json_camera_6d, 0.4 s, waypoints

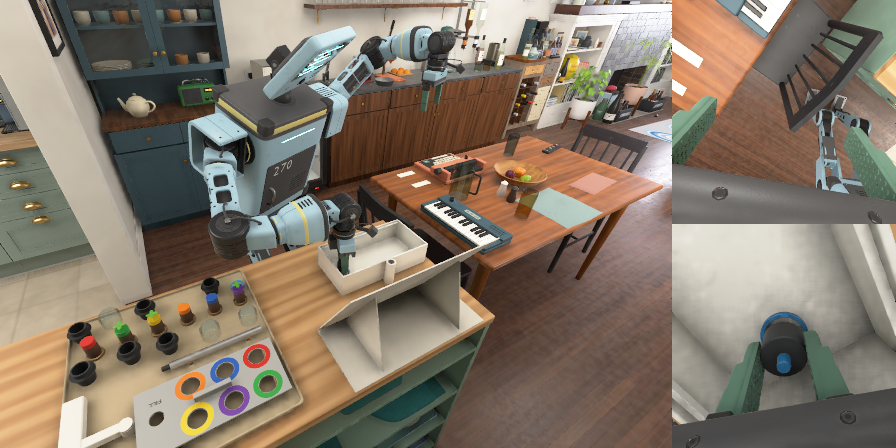R 22 126 1050, -1 81 58, 20 57 -80, 35. L 359 -458 1279, -2 81 58, -59 46 -66, 110. Base. Camera 756, 1 -81 -58
{"right": {"position": [0.022, 0.126, 1.050], "rotation": [0.981, -0.102, 0.167, 0.195, 0.574, -0.796], "gripper": 0.035}, "left": {"position": [0.359, -0.458, 1.279], "rotation": [0.808, 0.353, -0.471, -0.588, 0.462, -0.664], "gripper": 0.110}, "base": [0.000, 0.000, 0.000]}

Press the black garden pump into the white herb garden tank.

{"right": {"position": [0.022, 0.143, 1.061], "rotation": [0.981, -0.103, 0.167, 0.195, 0.573, -0.796], "gripper": 0.000}, "left": {"position": [0.359, -0.458, 1.279], "rotation": [0.808, 0.353, -0.471, -0.588, 0.462, -0.664], "gripper": 0.110}, "base": [0.000, 0.000, 0.000]}
